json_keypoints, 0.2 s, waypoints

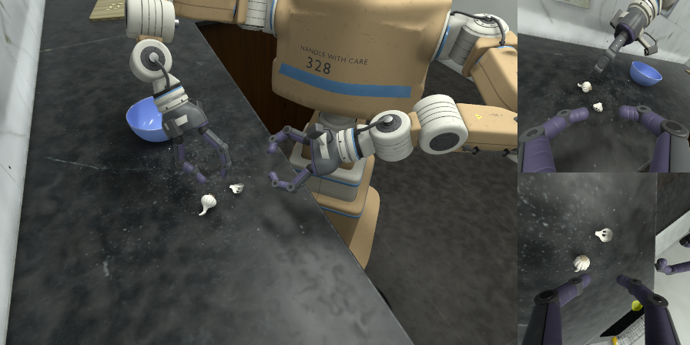R 534 -166 928, 21 51 -83, -25 85 46, 38, tips 0 -28 146, 0 27 147. L 477 -67 941, 21 -89 -41, -86 -37 35, 40, tips 0 28 130, 0 -28 131. Camera 900 97 1401, -63 -27 -73, -38 92 -2
{"right": {"points": [509.4, -227.6, 1028.3, 541.5, -190.6, 915.0, 527.3, -141.4, 941.8], "thumb": [0.0, -27.6, 146.0], "index": [0.0, 26.8, 147.0]}, "left": {"points": [451.8, 39.3, 990.4, 451.4, -77.9, 951.2, 502.8, -56.0, 930.5], "thumb": [0.0, 28.3, 130.4], "index": [0.0, -27.8, 130.6]}}

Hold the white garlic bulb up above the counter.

{"right": {"points": [505.3, -202.1, 1029.5, 539.0, -198.5, 910.8, 533.4, -142.7, 925.0], "thumb": [0.0, -28.3, 146.2], "index": [0.0, 26.9, 147.0]}, "left": {"points": [448.1, 46.6, 989.0, 435.4, -69.7, 948.9, 492.1, -56.4, 936.6], "index": [0.0, -27.0, 130.5]}}
